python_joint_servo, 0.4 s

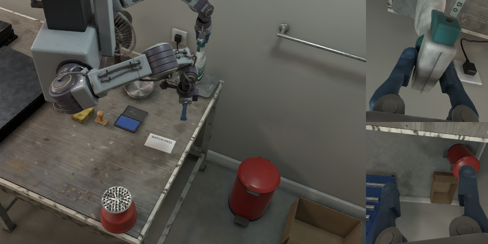R joints 113 -11 50 86 46 -25 9, 367 13 317, 0 0 -100, 0 100 0, 72. L joints 109 31 -9 62 9 -37 31, 442 505 292, 5 15 -99, -94 35 1, 23. Torso joints 724. Base. Camera 319 -941 1322, 3 66 -75, 100 3 7
right.servo_j([1.964, -0.200, 0.865, 1.501, 0.804, -0.433, 0.162])
right.gripper.move(0.072)
left.servo_j([1.908, 0.540, -0.159, 1.082, 0.151, -0.645, 0.549])
left.gripper.move(0.023)
torso.move(0.724)
base.move(0.000, 0.000, 0.000)

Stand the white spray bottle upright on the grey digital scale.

right.servo_j([1.963, -0.202, 0.864, 1.498, 0.804, -0.434, 0.161])
left.servo_j([1.802, 0.557, -0.111, 0.952, 0.122, -0.713, 0.566])
left.gripper.move(0.012)
